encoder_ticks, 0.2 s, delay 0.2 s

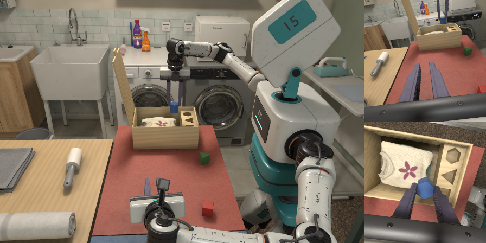R joints 118 50 -96 93 -71 103 -49, 461 -271 199, 0 1 -100, -100 -8 0, 37. L joints 85 71 -82 78 -21 74 -82, 512 268 204, 17 -94 -31, -98 -17 0, 20. Torso joints 317. Base. Camera 446 893 773, -2 -87 -50, -100 0 3
3387,2612,953,3109,1242,3225,1488,37,3013,2857,1111,2940,1805,2895,1110,20,317,0,0,2048

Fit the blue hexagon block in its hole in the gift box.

3398,2721,961,3186,1234,3255,1462,32,3014,2857,1111,2941,1804,2895,1112,20,316,0,0,2048
